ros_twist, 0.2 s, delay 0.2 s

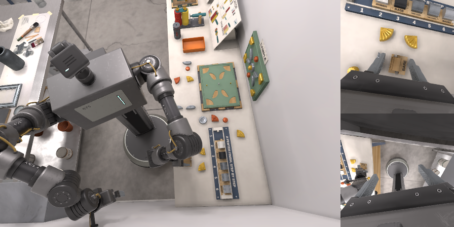R 512 -120 410, 0 0 -100, 0 -100 0, 110. L 442 255 64, 22 49 -84, 92 -40 0, 64. Base. Camera 606 219 1247, -37 4 -93, 39 91 -11

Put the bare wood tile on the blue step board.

right_twist: {linear: {x: 0.000, y: 0.000, z: 0.000}, angular: {x: 0.00, y: 0.00, z: 0.00}}
right_gripper: {position: 0.110}
left_twist: {linear: {x: 0.000, y: 0.000, z: 0.000}, angular: {x: 0.00, y: 0.00, z: 0.00}}
left_gripper: {position: 0.064}
cmd_vel: {linear: {x: 0.000, y: 0.000}, angular: {z: 0.00}}
